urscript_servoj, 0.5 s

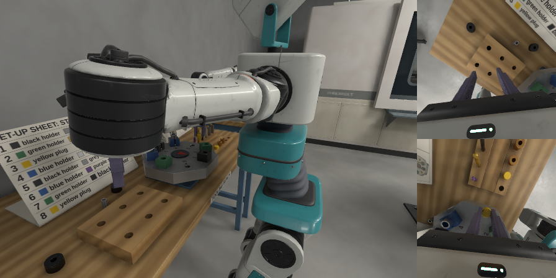R joints 94 45 -97 114 -89 86 -32, 410 -173 136, 0 0 -100, -98 -19 0, 26. L joints 111 79 -103 121 -83 94 -92, 362 361 194, 0 0 -100, 73 -69 0, 60. Torso joints 381. Base. Camera -45 691 472, 40 -85 -35, -90 -43 2
servoj([1.6349, 0.7772, -1.6845, 1.9831, -1.5541, 1.4931, -0.5601]) # right
rq_move(204) # right
servoj([1.9291, 1.3872, -1.8006, 2.1086, -1.4558, 1.6426, -1.6118]) # left
rq_move(136) # left
set_torso([0.381])
set_base([0.000, 0.000, 0.0000])

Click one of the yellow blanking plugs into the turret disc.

servoj([1.6035, 0.6411, -1.6806, 1.8749, -1.5730, 1.4724, -0.4953]) # right
rq_move(255) # right
servoj([1.9289, 1.3878, -1.8004, 2.1071, -1.4553, 1.6418, -1.6139]) # left
set_base([0.000, 0.000, -0.0005])
